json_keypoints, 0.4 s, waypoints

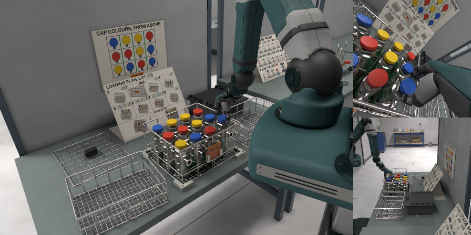R 378 -265 928, -4 -4 -100, 80 -60 -1, 37, tips 15 20 124, 25 73 125, 7 71 125. Base. Camera 14 636 1443, 49 -74 -46, -85 -53 -6
{"arm": {"points": [383.0, -260.1, 1047.6, 355.4, -247.9, 928.0, 401.0, -282.3, 927.6], "thumb": [14.7, 19.8, 124.4], "index": [24.9, 72.9, 125.2], "middle": [6.9, 71.0, 125.0]}, "base": [0.0, 0.0, 0.000]}

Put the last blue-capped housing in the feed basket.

{"arm": {"points": [381.5, -258.6, 1022.7, 360.3, -251.6, 902.8, 394.8, -277.7, 903.0], "thumb": [16.8, 42.7, 118.9], "index": [22.8, 60.2, 122.4], "middle": [6.7, 61.7, 122.0]}}
